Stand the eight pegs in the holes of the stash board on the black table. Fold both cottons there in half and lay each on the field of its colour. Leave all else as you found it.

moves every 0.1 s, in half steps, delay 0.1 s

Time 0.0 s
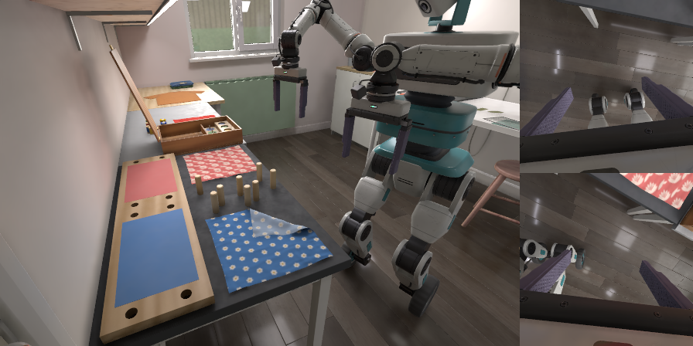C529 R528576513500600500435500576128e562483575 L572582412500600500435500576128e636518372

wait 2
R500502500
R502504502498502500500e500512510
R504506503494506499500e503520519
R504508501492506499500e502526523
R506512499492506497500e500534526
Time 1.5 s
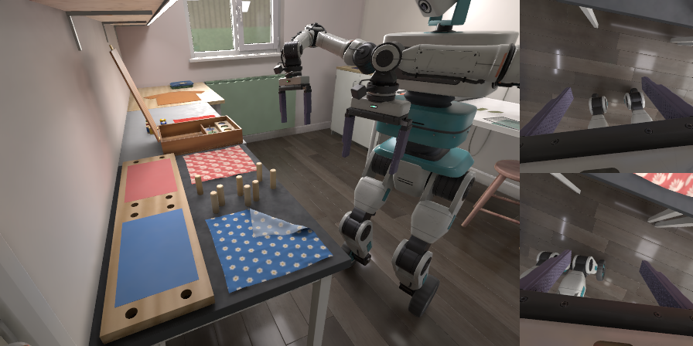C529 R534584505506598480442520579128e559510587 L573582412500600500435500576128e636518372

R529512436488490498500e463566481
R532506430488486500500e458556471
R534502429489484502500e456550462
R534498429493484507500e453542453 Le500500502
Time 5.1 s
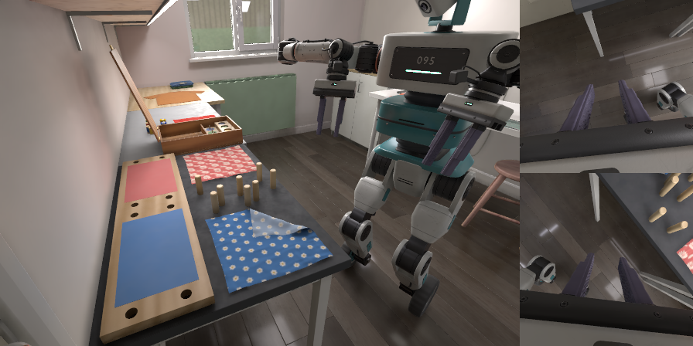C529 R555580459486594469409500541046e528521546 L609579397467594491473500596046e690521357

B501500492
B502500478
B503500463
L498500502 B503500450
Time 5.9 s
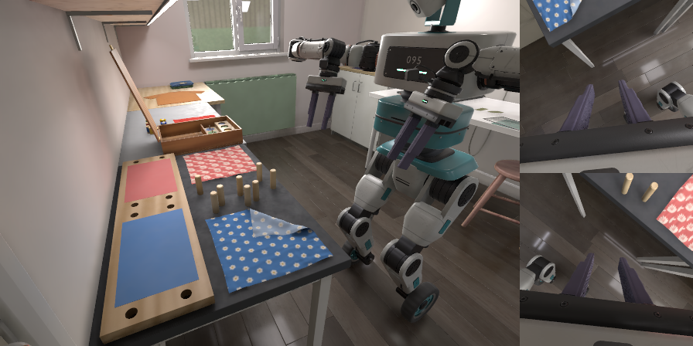C529 R549579481479594473421500562046e541521569 L586579408466594499496500600046e660521351

B504500438
B504500447
B503500458
B502500472
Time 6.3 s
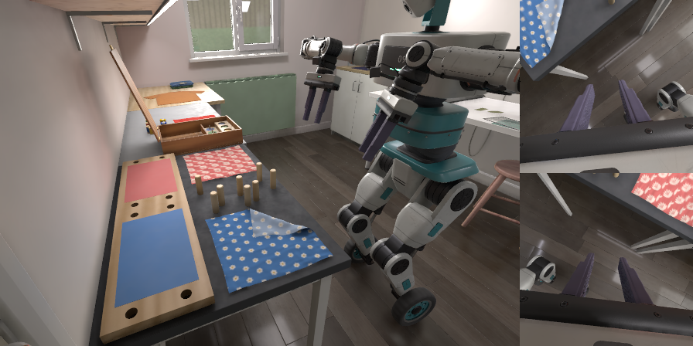C529 R548579499474594477434500575046e557521588 L571579420466594505514500599046e632521351

L502500498 B501500487
R500500498 B505500498
B515500502
B528500501
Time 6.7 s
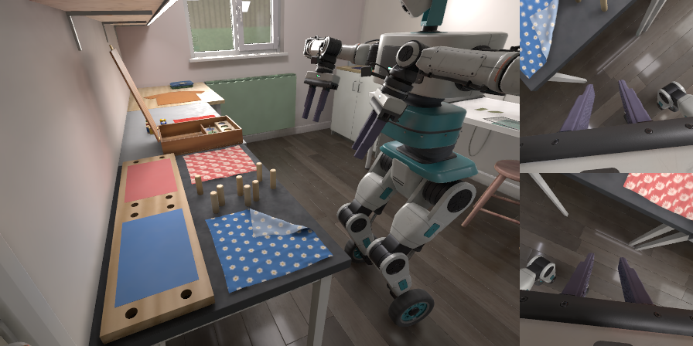C529 R547579502473594478437500577046e562521592 L567579422466594506518500598046e624521351

R496502499 B540500500
B549500500
B556500500
B561500500
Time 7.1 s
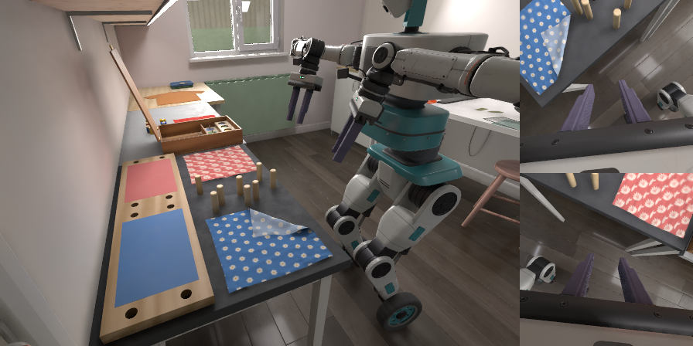C529 R528579497473594478436500577046e545521588 L549579417466594506518500598046e608521347

B562500500
B561500500
B557500500
B551500500
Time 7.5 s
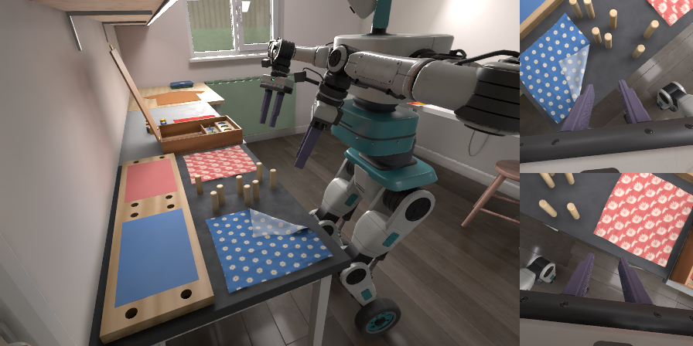C529 R501579490474594478436500577046e519521581 L522580410466594506518500598046e582521340

B542500500
B532500500
B521500500
B510500500
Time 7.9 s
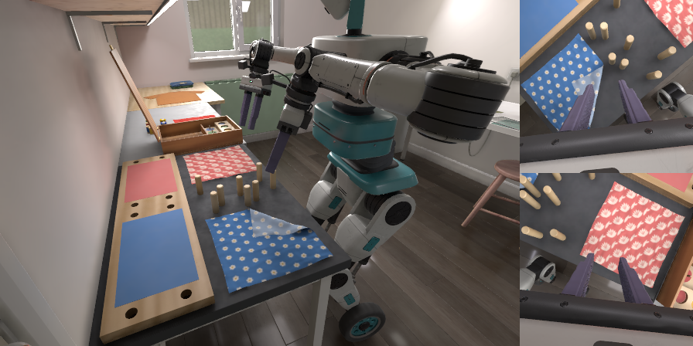C529 R484580486474594478436500577046e500521576 L505580406467594506518500598046e563521335

B509500505
B521500515
B533501523
L494504497 B536501523
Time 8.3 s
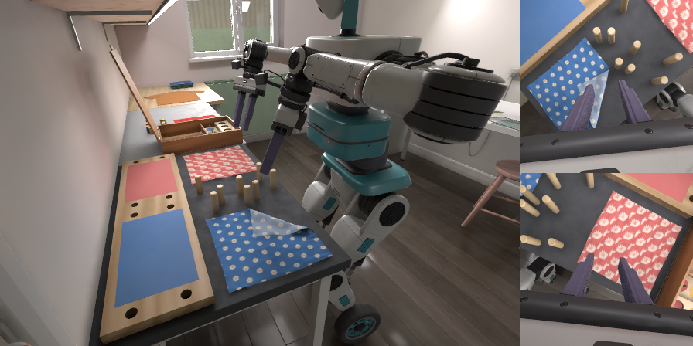C529 R477579481474594477434500575046e491521572 L501579402466594505515500599046e559521333

R500500498 B527500516
hold
hold
hold
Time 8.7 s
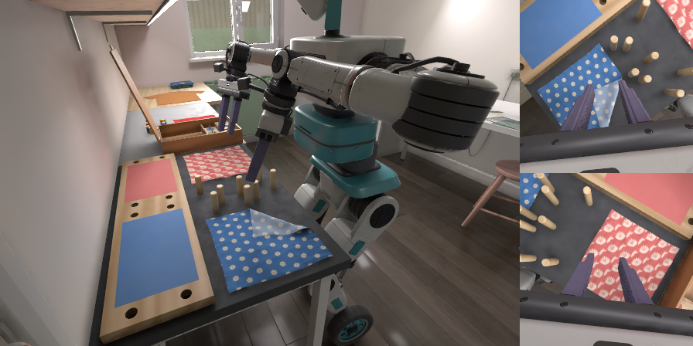C529 R467580474475594477431500573046e475521564 L494580396466594504511500599046e555521329

hold
hold
hold
R509502493500494500500
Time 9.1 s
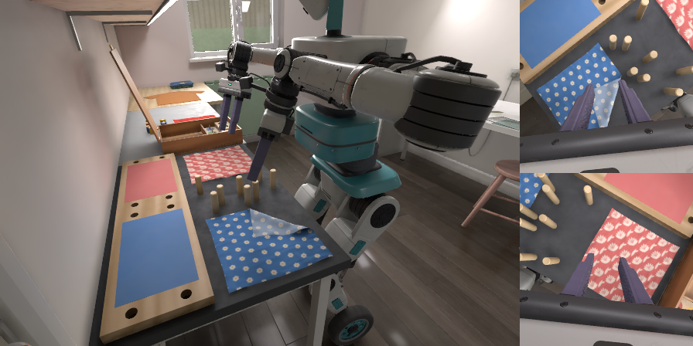C529 R468579474475594476431500573046e476521565 L494580396466594504511500599046e555521329

R517504485502488500500
R529508472502480498500
R538512466502472498500
R543512461504468499500
